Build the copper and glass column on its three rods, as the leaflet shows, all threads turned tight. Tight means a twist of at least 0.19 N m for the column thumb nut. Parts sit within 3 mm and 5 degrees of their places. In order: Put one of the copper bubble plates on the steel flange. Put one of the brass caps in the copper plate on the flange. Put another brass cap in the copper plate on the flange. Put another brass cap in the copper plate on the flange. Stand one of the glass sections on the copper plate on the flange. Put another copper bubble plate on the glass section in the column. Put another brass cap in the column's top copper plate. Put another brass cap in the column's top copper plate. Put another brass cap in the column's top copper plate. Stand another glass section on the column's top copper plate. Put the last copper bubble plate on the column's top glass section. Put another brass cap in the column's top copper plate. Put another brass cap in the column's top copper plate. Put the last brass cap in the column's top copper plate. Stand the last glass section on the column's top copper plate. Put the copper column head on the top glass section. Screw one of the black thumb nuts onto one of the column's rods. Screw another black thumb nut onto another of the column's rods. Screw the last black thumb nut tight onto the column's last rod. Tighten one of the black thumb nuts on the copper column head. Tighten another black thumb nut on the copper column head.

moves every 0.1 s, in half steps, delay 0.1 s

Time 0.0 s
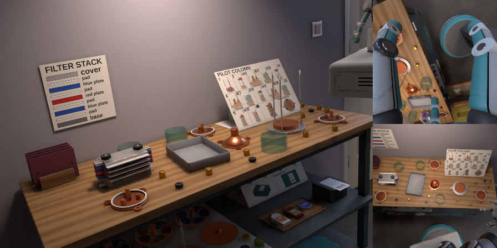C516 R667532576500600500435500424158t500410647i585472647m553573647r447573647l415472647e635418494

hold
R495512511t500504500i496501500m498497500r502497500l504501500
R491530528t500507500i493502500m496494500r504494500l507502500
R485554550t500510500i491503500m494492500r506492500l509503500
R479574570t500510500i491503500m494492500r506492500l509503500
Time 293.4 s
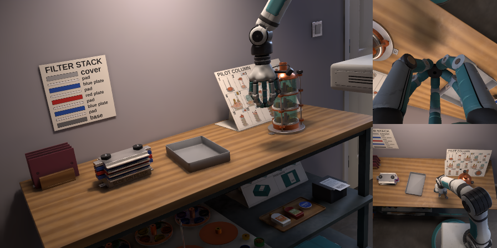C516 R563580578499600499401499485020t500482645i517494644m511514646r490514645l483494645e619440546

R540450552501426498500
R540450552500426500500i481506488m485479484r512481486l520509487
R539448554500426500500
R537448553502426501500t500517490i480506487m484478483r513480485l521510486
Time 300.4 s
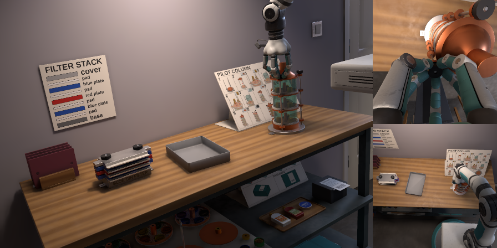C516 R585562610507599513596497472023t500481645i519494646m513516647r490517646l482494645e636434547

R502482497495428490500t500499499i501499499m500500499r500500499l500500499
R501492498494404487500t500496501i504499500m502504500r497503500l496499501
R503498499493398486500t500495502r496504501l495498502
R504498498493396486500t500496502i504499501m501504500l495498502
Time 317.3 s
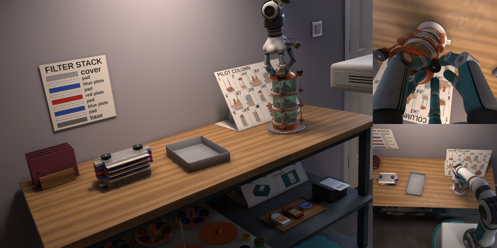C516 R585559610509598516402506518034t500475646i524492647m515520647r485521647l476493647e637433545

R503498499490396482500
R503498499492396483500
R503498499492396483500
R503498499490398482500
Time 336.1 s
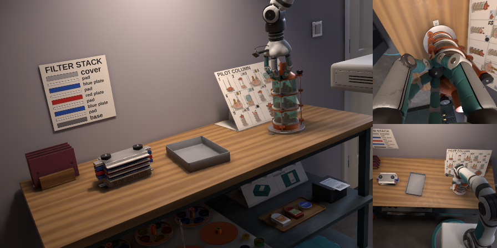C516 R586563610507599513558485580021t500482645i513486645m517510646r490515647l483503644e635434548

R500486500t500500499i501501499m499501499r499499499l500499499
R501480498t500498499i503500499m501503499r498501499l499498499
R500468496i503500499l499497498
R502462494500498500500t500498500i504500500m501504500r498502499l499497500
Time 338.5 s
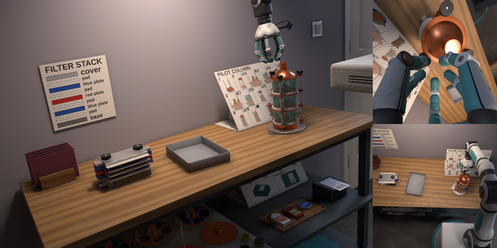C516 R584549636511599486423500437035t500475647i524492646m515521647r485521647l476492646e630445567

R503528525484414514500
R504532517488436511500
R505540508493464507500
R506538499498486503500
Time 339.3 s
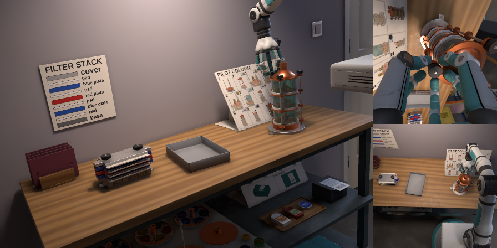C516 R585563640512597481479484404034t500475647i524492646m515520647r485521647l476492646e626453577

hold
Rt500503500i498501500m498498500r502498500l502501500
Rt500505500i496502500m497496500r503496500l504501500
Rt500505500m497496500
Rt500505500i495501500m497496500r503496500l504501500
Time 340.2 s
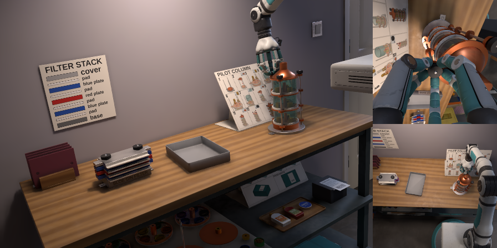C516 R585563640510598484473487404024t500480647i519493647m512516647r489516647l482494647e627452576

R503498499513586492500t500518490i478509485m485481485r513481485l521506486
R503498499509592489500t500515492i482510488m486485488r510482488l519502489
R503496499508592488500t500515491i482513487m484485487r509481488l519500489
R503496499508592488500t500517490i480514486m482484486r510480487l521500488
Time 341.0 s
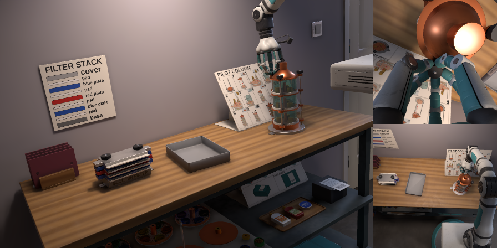C516 R585563640507599487400507501019t500482647i516491646m512513645r491514645l483496645e628450574

R503496499507594485500
R501496498506592487500i480518484r509479487l523498486
R501496498508594488500i480519484m481487487l524497486
R504496498508594488500i480520483m480488487l525496485
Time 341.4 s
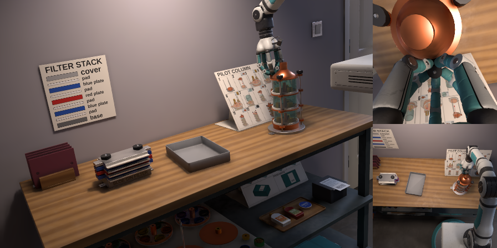C516 R585563640507599487424514564019t500482647i516490646m513511645r492515645l483497645e628450574

R503496499506594487500
R504496498506592487500
R504496498508580488500i481518485m485487489l525500484
R504496498505568492500
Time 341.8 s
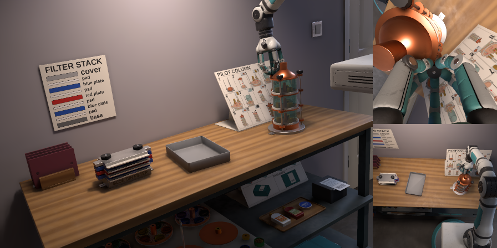C516 R585563640507599488481513597018t500481647i517495645m512511644r491514645l482496646e628450574

R502496497503562492500i481512486m480491489r507478486l527495483
R501496498504562491500i480512486r505477486l527493483
R501496498504562491500m478492489l528492483
R501496498505560492500i480512486m477493489
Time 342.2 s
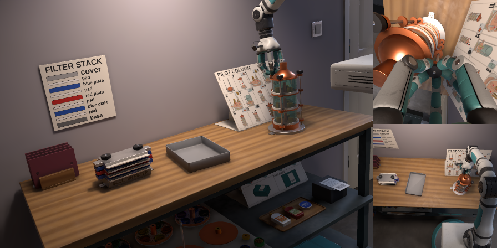C516 R585563640508599488525510596019t500482647i517496645m513510644r493516645l482495646e628450574

R504498500505560492500t500519488i482512487r505474485l524502484
R507498500503562492500m477493489r504472484l525509483
R511496498503562492500t501516490i487512489r505469482l513521489
R512496496503560492500t501515490i489513490r504468481
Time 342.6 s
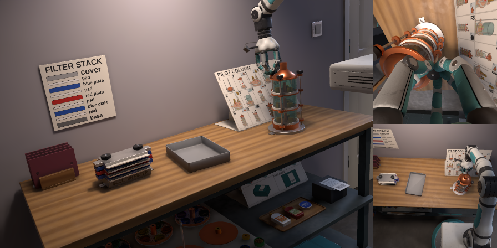C516 R583563641508599488564505577017t500485645i511495643m511508644r494520646l491484642e628450574

R514496497504560493500t500515491i491514491r502466481l517517486
R515498495503558492500i492513492m478497490r500465481l517513487
R514496493502536494500t500513492i485505489m485487487r508474484l515516488
R513498492499514497500
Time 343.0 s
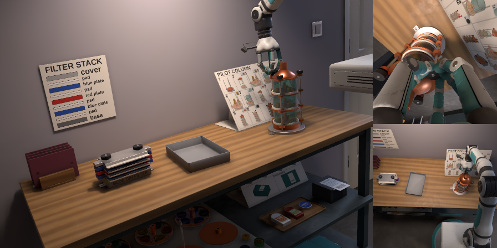C516 R583563641507599488589499546015t500487644i510497642m511509644r498520645l489487643e628450574

Rr503475486
R513496494t500512493i486507490m484489488r501475488l515514489
R513498494499504497500
R513498494500516496500m483490489r500475488
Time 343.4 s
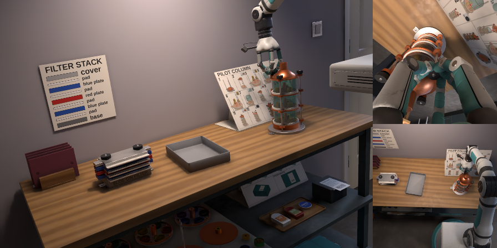C516 R584563641507599488590499543016t500487644i510495642m512507643r501520645l489487643e628450573

R513498494502530494500i487508490m484491489r499475488l515513489
R512498493502538494500t500512493i488508491r497476489l514512490
R512498493502536494500t500511493i489510491m483493490r495476490l515511490
R512498493500524496500m483494491r493475491l516509490
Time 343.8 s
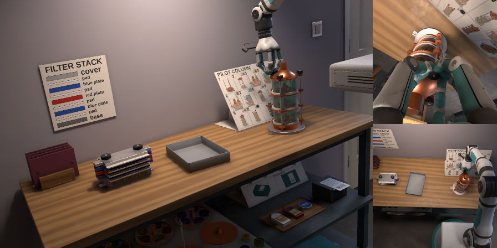C516 R584563641507599488597496522015t500487644i509494642m513506643r503520644l487489644e628450573

Rm483496492r491476492l516507490
Rt500510494i491511492m482497492r490475492l517506489
Rm482498493r489475492l517505489
R513496492499504497500i491512493r488475492l518505489
R513496492499518494500
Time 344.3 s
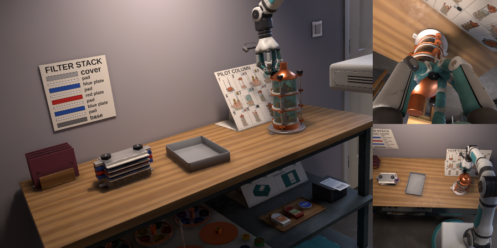C516 R584563641507599488599495515015t500487644i509494642m513505643r504520644l487489644e628450573

R513496492500532493500t500509494i490506493m486494492r497479490l513512491
R513496492502538494500
R513496492502538494500t500509495i491507494m487496493r495480492
R512496493502526494500t500510494i491508493m485497493r492480494l515509490
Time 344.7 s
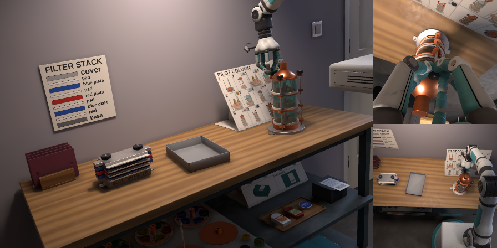C516 R584563641507599488600493497015t500487644i509493642m514502642r507519642l486491644e628450574

R512498493t500511494i489508492m484496492r492483496l516509490
hold
Rm485497493
Rt500508495i492506494m492495494r496489497l512506492
Rt500503498i497502498m496499498r498497499l504502497
R512496493t500499500i500501500m500501500r499500500l499500500
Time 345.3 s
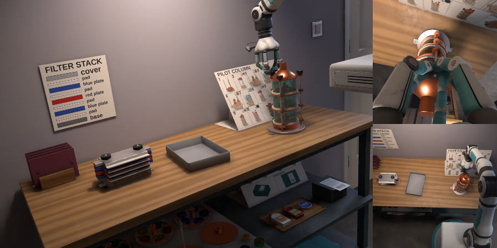C516 R584563641507599488599491486015t500486645i509492642m514501642r510515639l485492644e628450574

R510496495493500496500i500501500r498501501
R508494498488498492500t500500499i500501499m499502500r498502501l499501500
R504486500489488495500i500502499m498503500r498502501l499501500
R503478502493476503500t500500499i502503499m499505500r498503501l497500500
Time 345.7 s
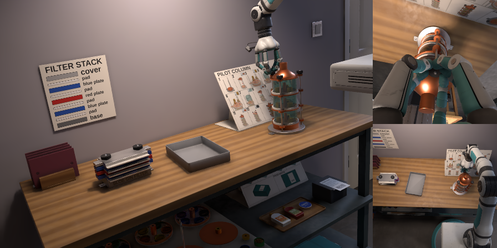C516 R584562641510598484598488487020t500482646i512489644m518501642r509516639l483491645e627451575

R503478502494462506500t500495500i507502500m502510502r491505503l493499501
R503486502493452507500t500494501i509501502m503510503r489506504l493500501
R501494503492448509500t500494501i509501503m499512503r484503505l495501501
R502496501493448510500m497509503r488502505l498501501
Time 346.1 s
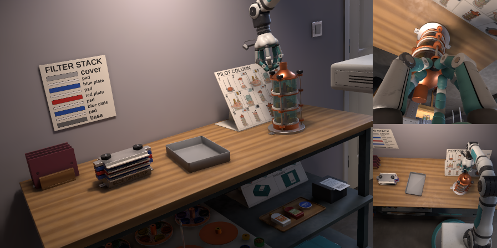C516 R585558641511598482599491513026t500478645i517491643m518510644r502520642l478491645e627452575

R503498499493446510500i504500502m497507502r489499503
R502500497492446509500
R502504497492448509500t500499501i502500501r496499501
R504512498493448510500
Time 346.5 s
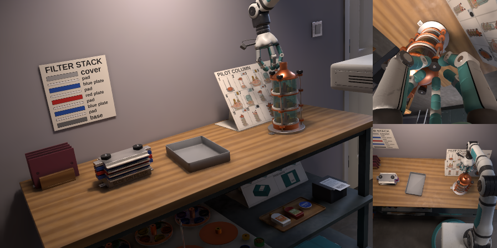C516 R584558641512597481586499550033t500475646i523492646m515519646r487521646l476492646e627452576

R505520496493448510500m500501500
R506522494493452510500
R505514496496470507500
hold
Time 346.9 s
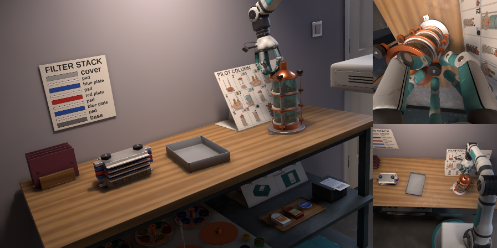C516 R584562641512597481561508579034t500474647i524492647m515520646r486521647l476492646e626454577

hold
R504496498502500501500
hold
R503498499
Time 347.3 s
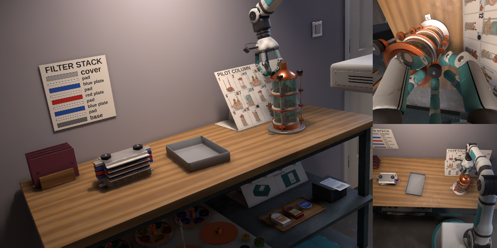C516 R585563640512597481557509581034t500474647i524492647m515520646r486521647l476492646e626453577

hold
hold
hold
R504500498
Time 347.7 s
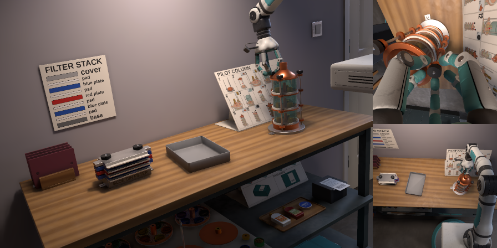C516 R585563640512597481557509582034t500474647i524492647m515520646r486521647l476492646e626453577

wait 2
R503498499
hold
Rt500504500i497501500m498498500r502497500l501501501
Rt500506500i495502500m497496500r503495500l503502501
Rt500506500l504502501
Rt500506500i495502500m497496500r503495500l505502500
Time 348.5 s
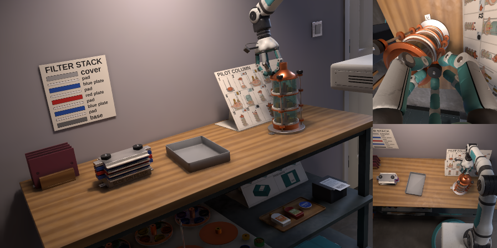C516 R585563640512597481557509581029t500478647i522493647m514519647r487518647l478493647e626453577

R503498499502502501500i495502500m497496500l506502500
R504496498505502503500t500509495i488504493m493490494r508489493l513504493
R504498498509510504500t500518489i477508484m486481485r516479483l524507484
R504498498512530500500t500517489r515480483
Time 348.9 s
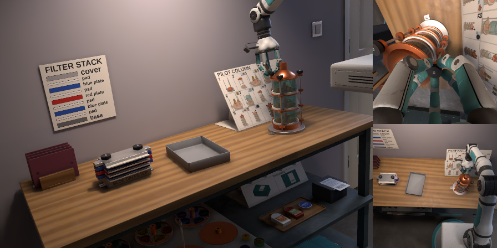C516 R585563640511598483558508581022t500482647i518494647m511515647r489516648l482494647e627452576

R504496498511548498500t500513492i482507488m489486489r512484487l518504488
R503496499508554495500r510483488l518502489
R502496501506556494500t500514492i480510487m485486488r510481488l519501489
R502496501504556493500t500517490i477512484m482484485r511478485l522500487
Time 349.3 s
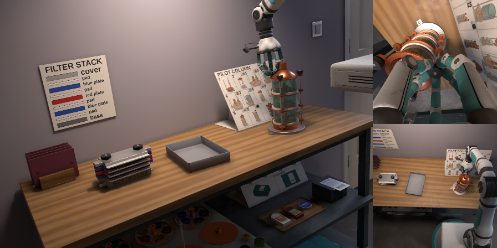C516 R585563640508599487579502561020t500483646i518492646m513513646r492516646l483498645e628450574

R502494501504556493500t500518489i476513483m479485484r510476484l525498485
R502494501505556492500i477515483m477486484r507475484l525496485
R503494502504546493500i478516483m475488484r505474484l524495486
R504494500502526497500i481518484m474489484r503472484
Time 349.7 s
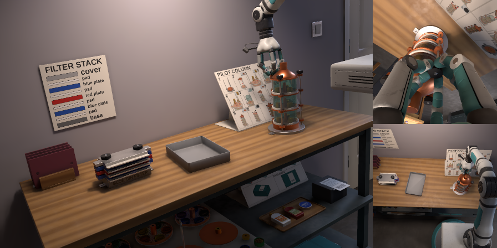C516 R585563640508599487597496525020t500483646i515490645m516510645r496518645l483498645e628450574

Ri483519485m474491485r502471483l526495485
Rt501518489i484520486m473492485r502470483l527495484
Rt501518489i484521485r501469482l528494483
R504494498501508498500t501518489m472493485
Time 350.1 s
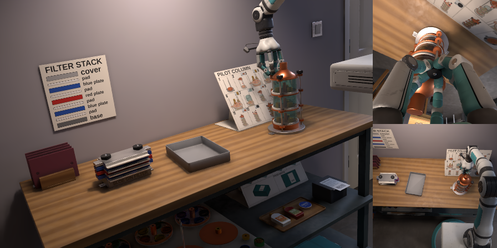C516 R585563640507599487599494514019t500483646i513490644m516509644r496518645l482497645e628450574

R504494498502524497500t501518489i485522486r500468482l528493483
R504494498503538495500t501518489i485523485m471494484r499467481l528492483
R504494498503542495500t501518489i486523486m470494484l529491483
R504494498503536495500t501518489i487524486
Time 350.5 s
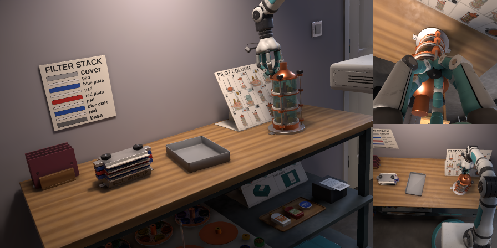C516 R585563641507599487600492497019t500484645i513491644m515509645r496518645l482496646e628450574

Rt502518489m470494484r499466481
Rt502518489l530493482
Rt502518489
Rt501518489m479487485
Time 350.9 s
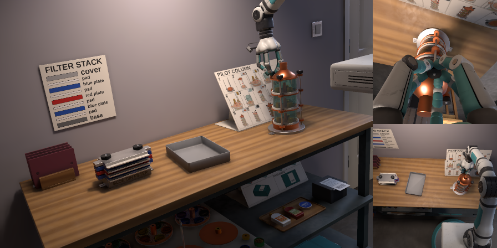C516 R585563641507599488599491486019t500483646i513492644m507515645r496518646l482494646e628450574

R502494497499512497500t501518489r499467481
R503494495500528496500t501518489m481486485
R502494497503534495500t501518489
R502494497502522497500t501518489l530494482
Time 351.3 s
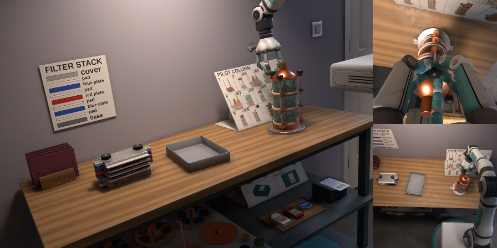C516 R585563641507599487596490476019t500483646i514492644m508515645r495518646l482494646e628450574

Rt501519488i485524485
Rt501519488m480486484l530494481
hold
Rt501511494i489511492m490491492r502480490l518498491
Rt500501499i499501499m499499499r500498499l502500499
R502492497t500499500i501500500m500501500r499500500l500499500
Rr498500500l499499500
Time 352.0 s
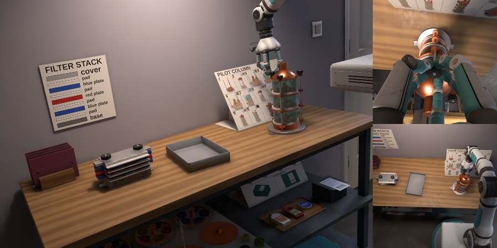C516 R585563640507599488595489471020t500482646i514490645m510515645r496518646l481495646e628450574

R503490499t500500499i500502500r498500500
R502484501t500500499i500502499m499501499l499499499
R501476503t500496499i504501499m501503499r497503499l496498499
R501466503t500494500i507501500m504504500r494502500l495498500
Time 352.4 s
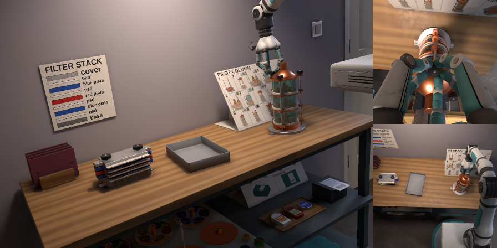C516 R585561641508599487595489469024t500481646i516490645m510517646r494520646l480494646e628449573

R502462501499492502500t500495501i507501501m504503501r493501501l497498501
R507462497500474504500i505501502r494500501l499499501
R514462493497450508500m502500501
R521462490497424512500r498500500
